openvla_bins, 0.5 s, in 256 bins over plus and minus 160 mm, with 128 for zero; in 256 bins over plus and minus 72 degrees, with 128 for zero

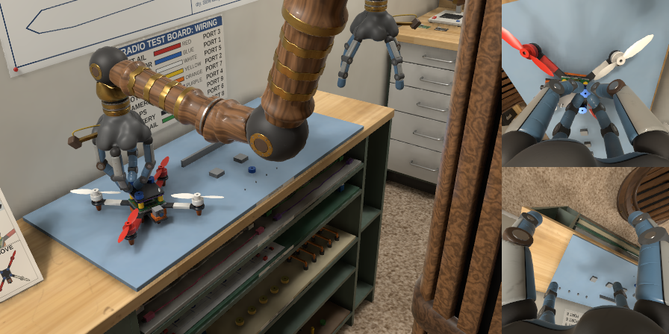R 342 -269 1546, 4 87 49, -83 30 -47, 195, tips 0 -110 179, 109 0 179, 0 109 179, -109 0 179. L -284 35 1267, 4 87 49, -100 1 7, 14, tips 0 16 179, 17 0 179, 0 -17 180, -17 0 179. Base. Camera 1598, -3 -87 -49

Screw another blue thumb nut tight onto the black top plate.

128 128 128 128 128 128 255 128 128 128 128 128 128 128 128 128 128 128 128 128 127 128 129 155 143 25 128 138 133 139 127 133 128 115 134 116 128 134 128 128 128
